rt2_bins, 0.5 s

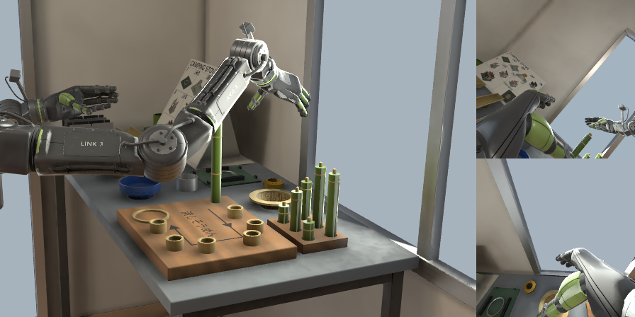R 694 -327 262, 33 57 -75, 87 -49 1, 96, tips 15 -12 123, 21 106 124, 4 106 125, -13 107 122, -28 104 102. L 429 13 249, 44 -90 -2, -87 -42 -26, 96, tips 15 12 123, 21 -106 124, 4 -106 125, -13 -107 122, -28 -104 102. Base. Camera -489 -1448 582, 66 70 -27, 73 -68 2

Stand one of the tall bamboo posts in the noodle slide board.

0 128 128 128 128 128 128 0 128 128 128 128 128 128 128 128 128 128 128 128 128 128 128 128 128 128 128 128 128 0 128 128 128 128 128 128 128 128 128 128 128 128 128 128 128 106 26 122
